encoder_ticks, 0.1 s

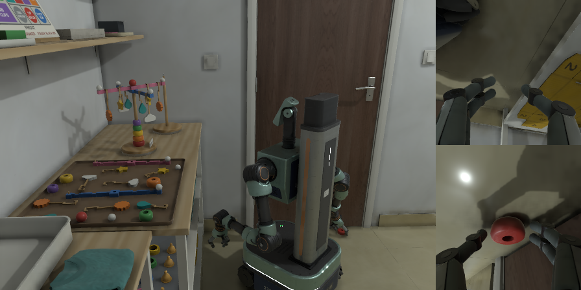R joints -36 35 54 6 -30 28, -2 -658 22, -13 -48 -87, 96 -27 1, 71, tips 0 -45 146, 12 44 146, -12 44 147. L joints -23 4 117 12 -78 -118, 352 216 197, 27 -15 -95, 49 87 0, 42, tips 0 30 145, 12 -29 146, -12 -29 147. Torso joints 184. Base. Camera -823 1404 1390, 66 -68 -33, -72 -69 -2
1636,2450,2657,2118,1712,2367,71,0,-45,146,12,44,146,-12,44,147,1785,2093,3383,2185,1157,708,42,0,30,145,12,-29,146,-12,-29,147,184,0,0,2048

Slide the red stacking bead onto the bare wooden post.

1637,2449,2656,2119,1711,2364,50,0,-33,146,12,32,146,-12,32,147,1785,2093,3383,2185,1157,708,42,0,30,145,12,-29,146,-12,-29,147,183,0,0,2048
